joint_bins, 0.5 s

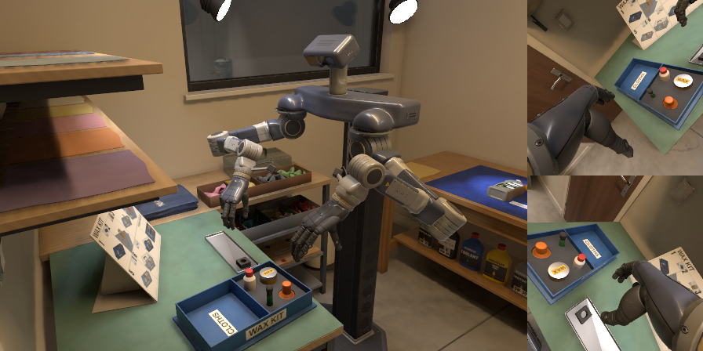R joints 28 76 -86 110 49 -76 56, 452 -1 1003, -1 1 -100, 90 44 0, 70, tips 15 4 124, 23 89 125, 6 89 125, -10 40 66, -22 39 59. L joints 87 64 -61 111 77 -87 -7, 417 361 1062, 0 0 -100, -94 33 0, 96, tips 15 12 123, 21 -106 124, 4 -106 125, -13 -107 122, -28 -104 102. Torso joints 617. Base. Camera 955 988 1576, -49 -80 -35, -85 53 -3

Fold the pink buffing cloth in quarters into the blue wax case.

195 129 131 168 133 115 131 186 128 128 128 128 128 128 128 128 128 128 128 128 128 128 128 128 128 128 128 128 128 128 255 128 128 128 128 128 128 128 128 128 128 128 128 128 128 128 128 128 128 128
